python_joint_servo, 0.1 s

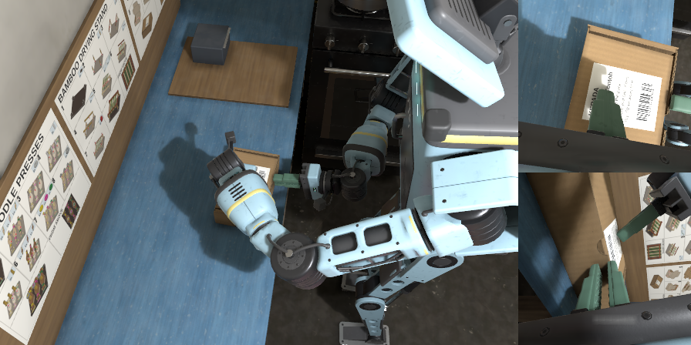R joints 20 14 -75 99 -62 -79 -1, 374 -25 861, 97 -8 -21, 21 -1 98, 10. L joints 68 17 -80 73 84 -61 -46, 482 -15 882, -3 -50 -87, -100 7 -1, 0. Torso joints 520. Base. Camera 300 745 2048, 9 -55 -83, -99 -14 -1
right.servo_j([0.343, 0.238, -1.313, 1.722, -1.081, -1.382, -0.024])
right.gripper.move(0.010)
left.servo_j([1.194, 0.301, -1.393, 1.281, 1.471, -1.060, -0.794])
left.gripper.move(0.000)
torso.move(0.520)
base.move(0.000, 0.000, 0.000)

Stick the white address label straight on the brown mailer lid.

right.servo_j([0.347, 0.238, -1.310, 1.721, -1.079, -1.379, -0.026])
left.servo_j([1.187, 0.349, -1.431, 1.398, 1.445, -1.039, -0.712])
